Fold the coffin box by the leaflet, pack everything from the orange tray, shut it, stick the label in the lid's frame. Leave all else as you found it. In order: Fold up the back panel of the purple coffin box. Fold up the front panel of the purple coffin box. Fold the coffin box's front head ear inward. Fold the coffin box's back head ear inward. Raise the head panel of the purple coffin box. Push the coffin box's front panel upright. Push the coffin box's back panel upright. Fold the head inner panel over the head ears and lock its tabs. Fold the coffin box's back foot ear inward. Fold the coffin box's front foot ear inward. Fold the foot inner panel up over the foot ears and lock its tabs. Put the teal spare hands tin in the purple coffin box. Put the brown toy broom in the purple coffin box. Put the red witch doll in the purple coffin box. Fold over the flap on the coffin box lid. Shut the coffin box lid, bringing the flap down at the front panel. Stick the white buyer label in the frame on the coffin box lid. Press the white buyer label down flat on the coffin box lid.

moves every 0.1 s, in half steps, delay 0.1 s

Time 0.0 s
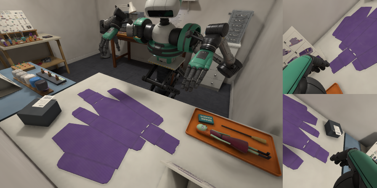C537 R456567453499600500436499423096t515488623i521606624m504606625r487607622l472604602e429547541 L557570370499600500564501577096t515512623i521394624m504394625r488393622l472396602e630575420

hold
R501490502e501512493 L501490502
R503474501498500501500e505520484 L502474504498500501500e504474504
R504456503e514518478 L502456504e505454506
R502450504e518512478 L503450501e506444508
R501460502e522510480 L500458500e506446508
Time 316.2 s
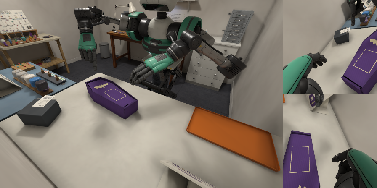C537 R444566404499600509524509403071t515488623i515605624m506543575r490540566l479539561e422523505 L509568367478597511593517534096t515523617i520383618m504394620r487387616l472386595e613564395

Rl500500499 Lt500490506i495511506m502567467r502573475l505560506
Rl500500499 Lt502490505i496510504m502550460r503564456l507572477
Lt500493503i498506502m502522467r502533454l506550457
Lt499497501i499502501r501508477l503519461
Lm500502493l500502481
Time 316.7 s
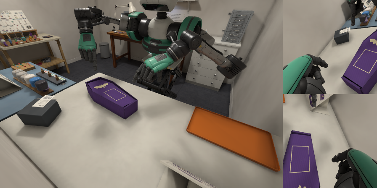C537 R444566404499600509524509403071t515488623i515605624m506543575r490540566l479539560e422523505 L509568367478597511593517534072t516512623i515394623m506456576r489460571l479462564e613564395

Lt499500500m500500497r501500498l500500494
Lr501500498
Ll501499499
Lr500500498
Lr500500498
R492500499500502500500t500508501i500497501e500492503 Lt500491502i500508502r500500498
R461508491493506500500t500514502i500492502 Lt500490502i500510502
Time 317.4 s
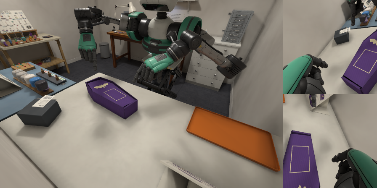C537 R443566404499600509524509403070t515490623i515605624m506543575r490540566l479539560e422523505 L509568367478597511593517534070t515511623i515396624m506456574r490460567l479461560e613564395

R426514485486512501500t500516501i500489501 Lt500491501i500509501
R407522482482514499500t500513500i500488500 Lt500495500i500505500
R404522482482516499500t500511500i500489500 Lt500497500i500504500
R406522480482516499500t500512500i500488500 Lt500495500i500505500
R406520480481514502500t500515500i500487500e496518511 Lt500495500i500505500
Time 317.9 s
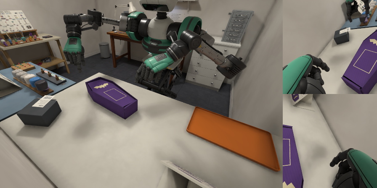C537 R420571398501600494511494401036t515513625i515584625m506543575r490540566l479539560e420529508 L509568367478597511593517534052t515499625i515409625m506456574r490460567l479461560e613564395

R407520482481514502500t500512500i500488500 Li500505500
R407520482481516502500t500508500i500488500 Lt500496500i500505500
R406522480482516499500t500502499i500495499m500500499r500500499l500500499 Lt500495500i500505500
R406522480480514500500t501516496i502483496m500500497r500500497l500500498 Li500505500
R406522480481514502500t500501500i500497500m500501500r501500500l500500499 Lt500496500i500505500
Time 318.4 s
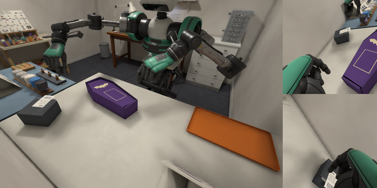C537 R397577393499598478499478402011t515529623i516566623m506543573r490540565l478539559e419535507 L509568367478597511593517534041t515493624i515416625m506456574r490460567l479461560e613564395

R408522481481516502500t501510498i501489498m500500499r500500499 Lt500496500i500505500
R408520481481516502500t500493502i499505502m500500502r500500502l501500501 Lt500496500i500505500
R415520483483514500500t500495501i499504501m500500501 Lt500496500i500505500
R447512489 Lt500496500i500505500
R481504494496504501500 Lt500496500i500505500
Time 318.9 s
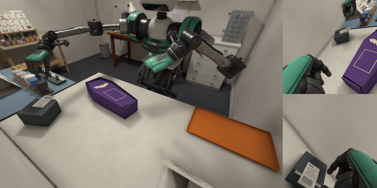C537 R378581388497594467490467406017t515525624i515569625m506544574r490540566l479539560e421543500 L509568367478597511593517534033t515487624i515423625m506456574r490460567l479461560e613564395

R499498498 Lt500496500i500505500
Lt500496500i500505500
Lt500496500i500505500
Lt500495500i500505500
Lt500495500i500505500
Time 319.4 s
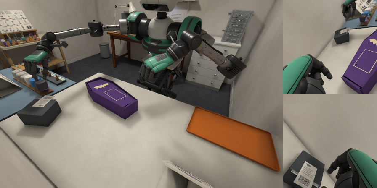C537 R378581388496594467489466406018t515524624i515570625m506544574r490540566l479539560e421543500 L509568367478597511593517534022t515481624i516431626m506456574r490460567l479461560e613564395

Lt500495500i500505500
Lt500495500i500505500
Lt500495500i500505500
Lt500495500i500505500
Lt500495500i500506500
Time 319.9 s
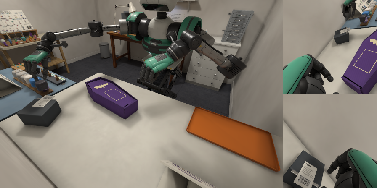C537 R378581388496594467489466406018t515524624i515570625m506544574r490540566l479539560e421543500 L509568367478597511593517534012t515474625i516438626m506456574r490460567l479461560e613564395

Lt499495500i500506500
Lt500495500i501506500
Lt500495500i501506500
Lt500495500i501506500
Lt500495500
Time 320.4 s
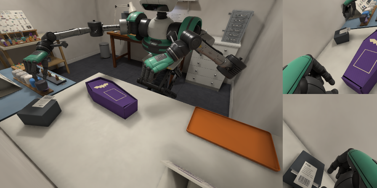C537 R378581388496594467489466406018t515524624i515570625m506544574r490540566l479539560e421543500 L509568367478597511593517534001t515467625i517446626m506456574r490460567l479461560e613564395

R501502502497500500500 Lt500495500i500503499
R506518505483500500500 Lt500494500
R513534510470498503500e489540553 Lt500494500
R516546515465498503500 Lt500493499
R515544514462498503500 Lt500497499i500499500
